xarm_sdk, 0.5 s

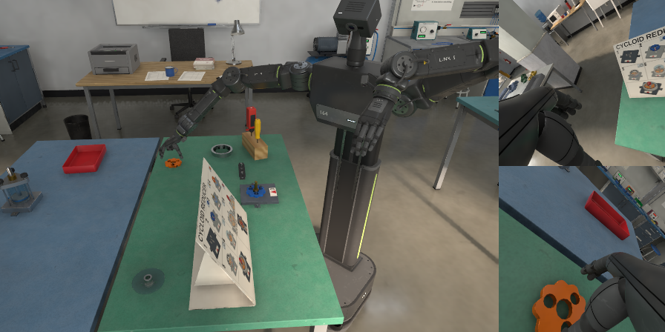R 416 -702 42, 0 0 -100, 61 -79 0, 81, tips 13 -10 103, 20 89 104, 5 90 105, -8 34 55, -18 34 49. L 472 246 457, 0 0 -100, -100 0 0, 81, tips 13 10 103, 18 -89 104, 3 -90 105, -11 -90 102, -24 -88 86. Base. Camera 1252 539 854, -64 -57 -51, -66 75 0
right.set_servo_cartesian([416.3, -702.1, 41.7, -179.9, 0.2, 37.3])
right.set_gripper_position(850)
right.move_thumb(12.8, -10.2, 103.3)
right.move_index(20.1, 89.0, 104.4)
right.move_middle(5.0, 89.7, 105.3)
right.move_ring(-8.4, 33.6, 55.4)
right.move_little(-18.3, 33.6, 49.1)
left.set_servo_cartesian([472.0, 245.6, 457.1, 179.9, 0.0, -90.0])
left.set_gripper_position(850)
left.move_thumb(12.6, 10.4, 103.3)
left.move_index(17.8, -89.0, 104.3)
left.move_middle(3.3, -89.5, 105.2)
left.move_ring(-10.6, -90.1, 102.1)
left.move_little(-23.7, -87.9, 85.7)
base.move(0.0, 0.0, 0.0)

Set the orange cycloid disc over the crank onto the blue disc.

right.set_servo_cartesian([414.6, -699.4, 14.0, -180.1, -0.2, 36.8])
right.move_thumb(12.8, -10.4, 103.8)
right.move_index(20.0, 88.7, 104.4)
right.move_middle(5.0, 89.9, 105.3)
right.move_ring(-8.4, 33.5, 55.4)
right.move_little(-18.3, 33.6, 49.0)
left.set_servo_cartesian([472.3, 245.6, 457.0, 179.9, 0.0, -89.9])
base.move(0.1, 0.0, 0.0)
